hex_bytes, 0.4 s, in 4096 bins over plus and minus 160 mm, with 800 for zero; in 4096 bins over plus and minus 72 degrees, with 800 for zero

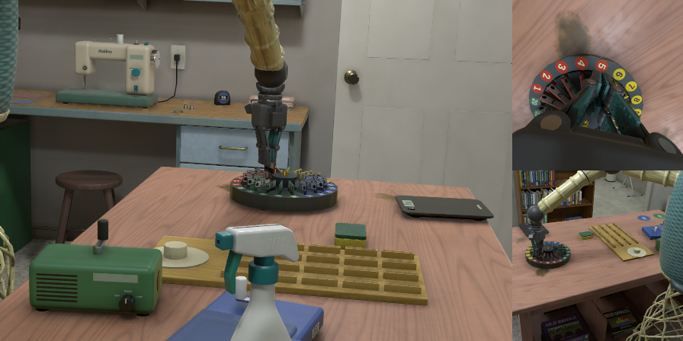R 48 423 2101, 0 100 0, 89 0 46, 2. Base. Camera 1271, 1 21 98, 100 -4 0

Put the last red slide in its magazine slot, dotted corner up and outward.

80280687E800800800FFF800800800
